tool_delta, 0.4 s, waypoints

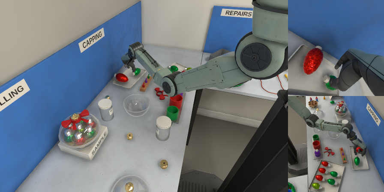R -102 635 1067, 21 93 30, -69 -8 72, 22, tips 19 27 148, 20 85 150, 8 52 89, -14 48 80. Base. Camera 713, -1 64 77, 100 1 0

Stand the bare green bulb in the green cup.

R495493496499498476499t500500500i500499500m500500500r500500500 B500500500
